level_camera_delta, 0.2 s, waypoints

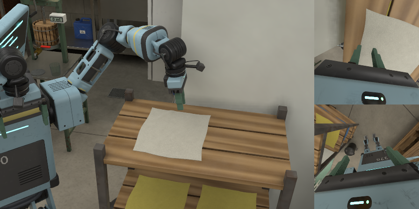R -378 654 904, 0 100 0, -84 0 -55, 110. L 93 728 1154, 18 98 -4, -22 0 -98, 32. Camera 2078, 0 54 84, 100 -1 0

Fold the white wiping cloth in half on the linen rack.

R500500500500500500500 L504528498498500493500
